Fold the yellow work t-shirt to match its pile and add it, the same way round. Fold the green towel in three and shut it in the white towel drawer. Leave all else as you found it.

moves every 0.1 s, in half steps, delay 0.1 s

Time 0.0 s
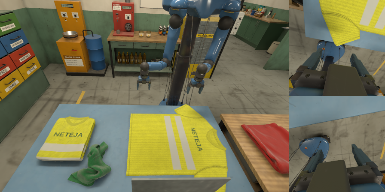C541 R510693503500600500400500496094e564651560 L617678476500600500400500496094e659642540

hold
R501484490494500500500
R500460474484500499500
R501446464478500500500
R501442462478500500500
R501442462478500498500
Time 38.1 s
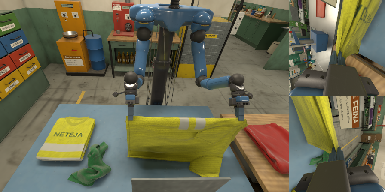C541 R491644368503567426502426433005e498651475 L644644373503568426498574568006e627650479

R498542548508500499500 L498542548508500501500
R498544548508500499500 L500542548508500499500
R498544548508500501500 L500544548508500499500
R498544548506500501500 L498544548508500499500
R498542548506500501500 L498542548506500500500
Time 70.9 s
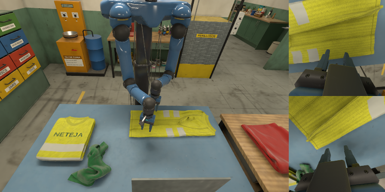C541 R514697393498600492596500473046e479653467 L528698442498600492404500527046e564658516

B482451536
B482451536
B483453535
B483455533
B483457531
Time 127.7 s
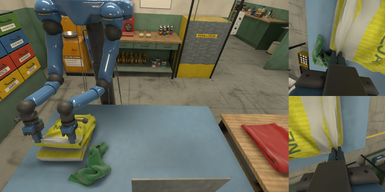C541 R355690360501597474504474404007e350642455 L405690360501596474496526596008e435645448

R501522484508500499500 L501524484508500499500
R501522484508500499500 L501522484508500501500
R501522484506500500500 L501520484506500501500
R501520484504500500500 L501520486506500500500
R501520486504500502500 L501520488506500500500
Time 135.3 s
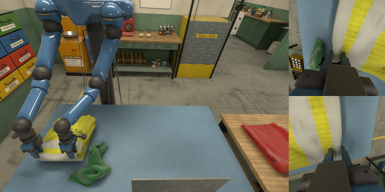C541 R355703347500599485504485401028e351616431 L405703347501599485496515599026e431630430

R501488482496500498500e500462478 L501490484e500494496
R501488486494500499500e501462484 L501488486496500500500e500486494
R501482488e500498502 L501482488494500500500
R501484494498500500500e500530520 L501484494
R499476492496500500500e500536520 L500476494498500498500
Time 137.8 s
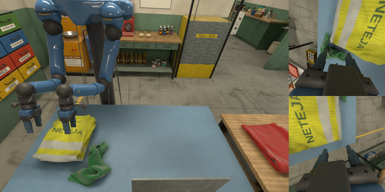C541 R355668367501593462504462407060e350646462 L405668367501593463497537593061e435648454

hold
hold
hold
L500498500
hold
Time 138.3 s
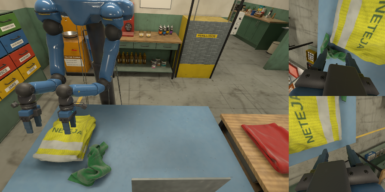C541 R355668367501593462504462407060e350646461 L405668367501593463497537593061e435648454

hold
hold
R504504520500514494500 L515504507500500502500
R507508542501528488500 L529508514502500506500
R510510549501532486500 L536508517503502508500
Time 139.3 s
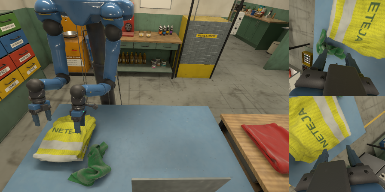C541 R358671383501593462463465414060e350653475 L416671372493594466495534594061e443652459

R510510545501530486500 L535510515502502506500
R510510547501530488500 L535508515502500506500
R510510547501530488500 L536508517502500506500
R510510545501532488500 L536508517502502506500
R510510545501532488500 L535508515503502508500
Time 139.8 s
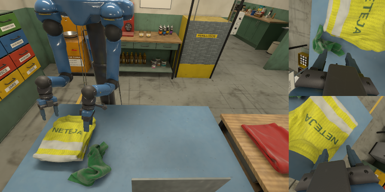C541 R360674396501593462436472429060e350656487 L426673376487594468494532595061e448654465

R510512545501530486500 L533508515505502508500
R508512546501530486500 L533508515504500506500
R508510546501532488500 L535510515502500506500
R510510545501532488500 L535508515502502506500
R510510547501530488500 L535508515502502506500
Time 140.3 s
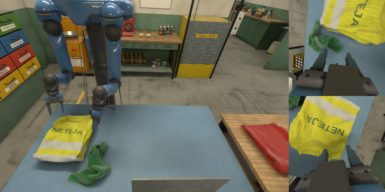C541 R363677408501593463414482452060e349659499 L436676381480594471493528596061e452656469

R510510545499530488500 L533508515502500506500
R510510545499530486500 L533508515503500508500
R510510547501532486500 L535508515503502508500
R510510545501532488500 L536508517502502506500
R510512545501530488500 L536508517502502506500
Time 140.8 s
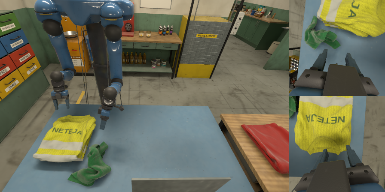C541 R366680421501593462402493480060e346659513 L446678385474593473493526596061e455657473

R510510543501528488500 L531508513502500506500
R504506526501518492500 L519504508
R501502508
L500500500
hold
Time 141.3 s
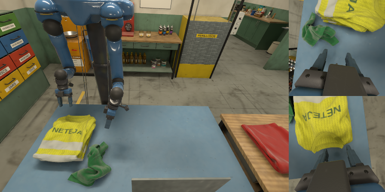C541 R367682428501593462400500497060e343658521 L451679388471592475492524597061e457657475

hold
hold
hold
R502500502
hold
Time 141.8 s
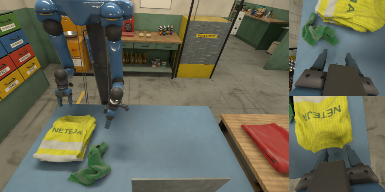C541 R367682428501593463400500497060e343658521 L451680388471592475492524597061e457657475

R500500500
hold
L500500500
R501500486502500500514
R505502457508500501500
R505506439512500501500
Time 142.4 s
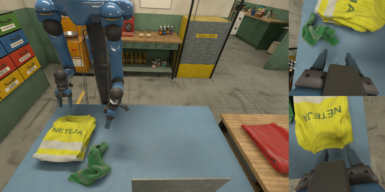C541 R367682426501593464400500497060e344658519 L451680388471592475492524597061e457657475

R507508437514500501500
R505508441514500501500
R504508448512500501500
R502508456512500501500
R503510462514500499500
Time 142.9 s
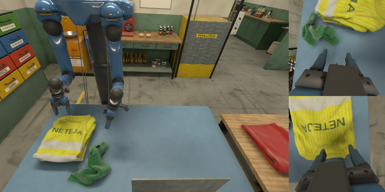C541 R369685410500597476400500497074e350658497 L451680387471592475492524597061e457657475

R503512464512500499500
R501514466510500501500
R502516470512500501500
R502518474512500501500
R500520476510500501500
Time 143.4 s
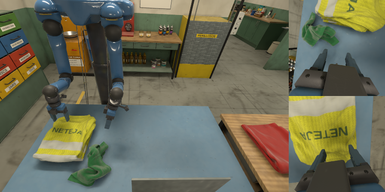C541 R369689400500599489400500496074e353655483 L451680387471592475492524597061e457657475

R500522478510500499500
R501524482510500499500
R501526486510500501500
R499520492508500501500
R500508498
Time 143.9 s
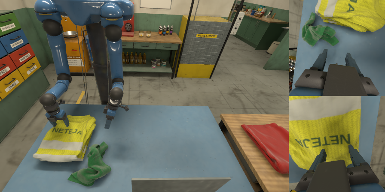C541 R370696395500600499400500497074e354652473 L451680387471592475492524597061e457657475

hold
hold
hold
R500502500
R500508498
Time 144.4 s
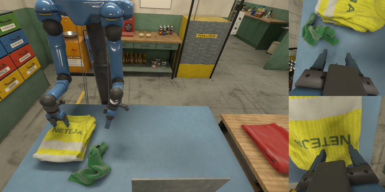C541 R370696395499600500400499497074e354651473 L451680388471592475492524597061e457657475

R500512500
R500510500
R500510502
R500510500
R500510500500498498500
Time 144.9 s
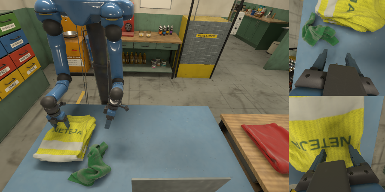C541 R370700395499600500400499497074e354652473 L451680387471592475492524597061e457657475

R500510500
R500512500
R500510500
R500510500
R500512502
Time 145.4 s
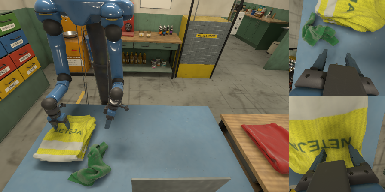C541 R370702395500600500400500496074e354652473 L451680387471592475492524597061e457657475

R500512502
R500512500
R500512500
R500500500
hold
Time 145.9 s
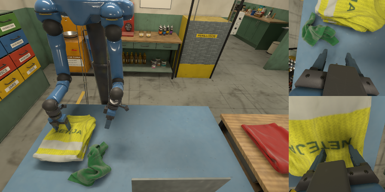C541 R370705395500600500400500496074e354652474 L451680388471592475492524597061e457657475

hold
hold
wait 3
R496500500500500500520
R492500499
R490500499
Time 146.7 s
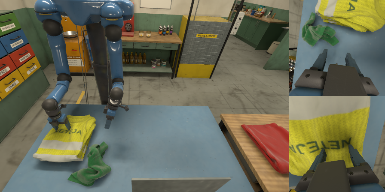C541 R369705395500600500400500496074e354652474 L451680388471592475492524597061e457657475

R492500499
R494500500502502500500
R496500500
R496500500
hold
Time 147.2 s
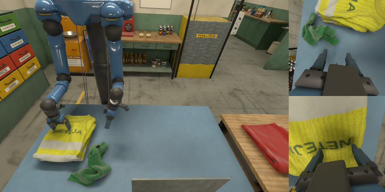C541 R367705395500600501400500497094e353652473 L451680387471592475492524597061e457657475

hold
R500498500
R500492500498500502500
R500486500496500500500
R500476500496500500500
R500466502496500500500
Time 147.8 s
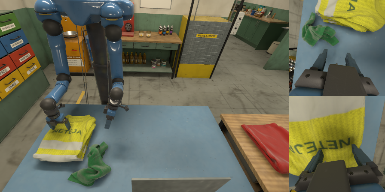C541 R367702395500600499400500497094e353652474 L451680387471592475492524597061e457657475

R500460502494500500500
R500458504
R500460504496500498500
R498466504494500499500
R499472508492500501500
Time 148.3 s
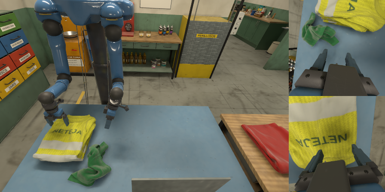C541 R367692395500600494400500497094e353653475 L451680388471592475492524597061e457657475

R501476514488500501500
R500480524484500499500
R501480534484500499500
R502482544484500499500
R500484550484500499500
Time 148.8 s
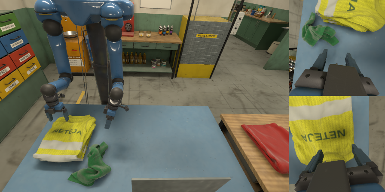C541 R367686401500598482400500497094e352656485 L451680387471592475492524597061e457657475

R500486554484500499500
R500488554486500499500
R501492534
R501498512498500500500
hold
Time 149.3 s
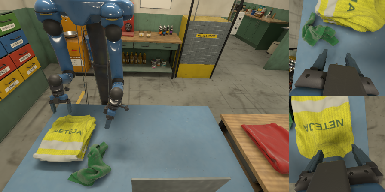C541 R367682414501595469400500497094e349659502 L451680388471592475492524597061e457657475

hold
hold
hold
L491522491505500494490
L480544480509500489500
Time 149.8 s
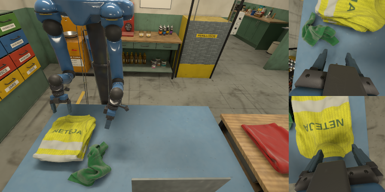C541 R367682414501595469400500497094e349659503 L451680387471592475492524597061e457657475

L478550476511500487500
R500500498 L482548477511500487500
L482546481511500487500
L485546483511500487500
L487542487511502487500
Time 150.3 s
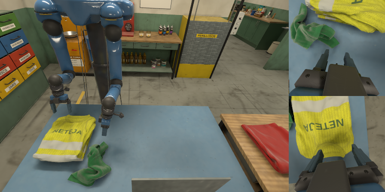C541 R367682414501595469400500497094e349659503 L446693382482597485495514599051e455655468

L489540489511502487500
L491540489511500487500
L493540493509500487500
L494536495505500492500
L494534497504500496500
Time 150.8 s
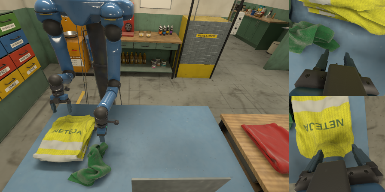C541 R367682414501595469400500497094e349659503 L443705378494600496497504600051e452653461

L496532496502500496500
L496532498502500496500
L496532498502500496500
L496532496502500498500
L498528498502500498500
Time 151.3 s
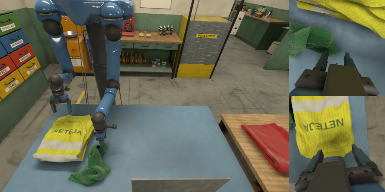C541 R367682414501595469400500497094e349659503 L442714377498600498497502600051e451652458

L500524500502500496500
L500516500
hold
hold
L500500502
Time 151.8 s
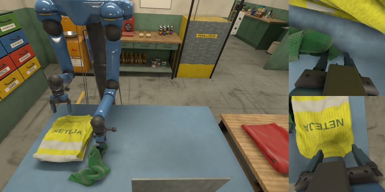C541 R367682414501595469400500497094e349659503 L441720377500600500497500600051e450651456

L500502502
L500510504
L500514506
hold
L500504506
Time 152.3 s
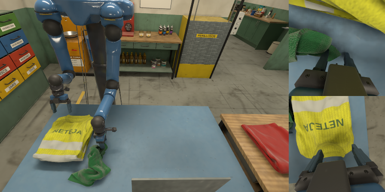C541 R367682414501595469400500497094e349659503 L441721377500600499497501600051e450651457

L500504504
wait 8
L500502502502500500493
hold
L500504500502500500485
hold
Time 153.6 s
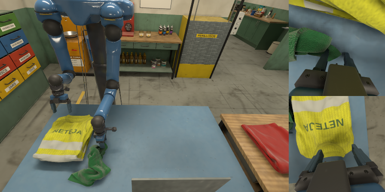C541 R367682414501595469400500497094e349659503 L441721378500600499497501600051e450651457

L500504498502500500478
hold
L500504500502500500490
L500504500502500500490
L502504500502500500493
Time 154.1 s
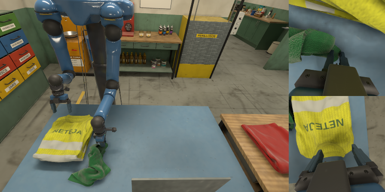C541 R367682414501595469400500497094e349659503 L441721377500600499497501600019e450651456

L502504500
L500504500502500500495
L500504498
L500504498500500500495
L502504498
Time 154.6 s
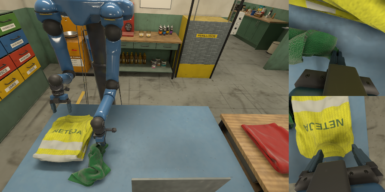C541 R367682414501595469400500497094e349659503 L441721376500600500497500600005e450650455

L502504498
L500504498
hold
hold
L504492498
L506482498498500500500
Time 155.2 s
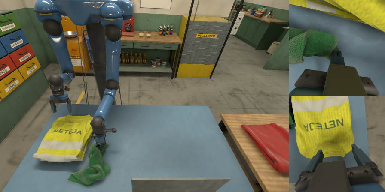C541 R367682414501595469400500497094e349659503 L441721376500600500497500600003e450650455

L508476499
L508474501498500500500
L506474500496500500500
L506474501
L506474501498500500500
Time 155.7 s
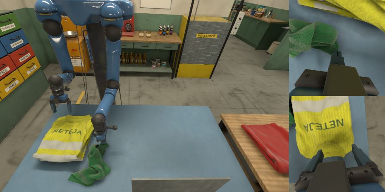C541 R367682414501595469400500497094e349659503 L443714376500600497497503600003e451651457

L508474499498500500500
L508474497498500500500
L506476500498500500500
L504484502
hold
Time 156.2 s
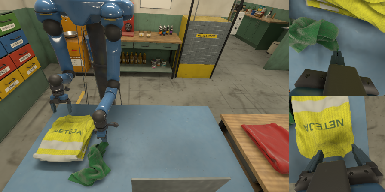C541 R367682414501595469400500497094e349659503 L445707376500600495497505600003e451652458

L500500500
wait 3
L500500500
hold
hold
L508482499494500500500
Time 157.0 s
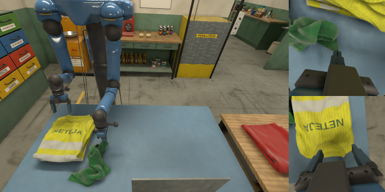C541 R367682414501595469400500497094e349659503 L445707376500600495497505600003e451652458

L518464497490500499500
L520458498490500499500
L520456498488500499500
L520456496488500499500
L520456496490500501500
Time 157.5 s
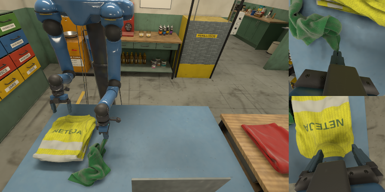C541 R367682414501595469400500497094e349659503 L450697375501599486497514599003e453653462

L518456495490500501500
L518456495490498499500
L520456494488498499500
L518454495488500499500
L518454497490502499500
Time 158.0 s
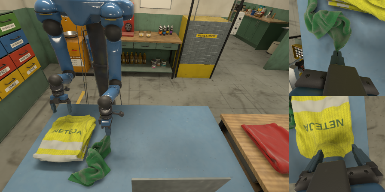C541 R367682414501595469400500497094e349659503 L455685374501597475496525597002e454654464

L518454497490500499500
L518454495488500499500
L517454493488500499500
L518454495490500501500
L516452495490500501500
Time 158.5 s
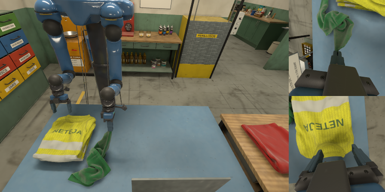C541 R367682414501595469400500497094e349659503 L460672372501594466496534594002e456654464

L515452493486500499500
L517450493486500499500
L517450493486500499500
L517450491484500499500
L517450491484500499500
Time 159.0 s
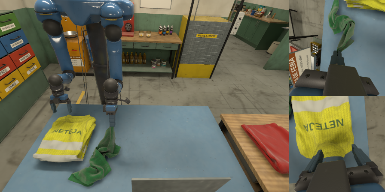C541 R367682414501595469400500497094e349659503 L465658370502589454497546589002e457653462

L517448491484500499500
L515446491486500499500
L515446491486500499500
L517448489484500499500
L517448489484500499500
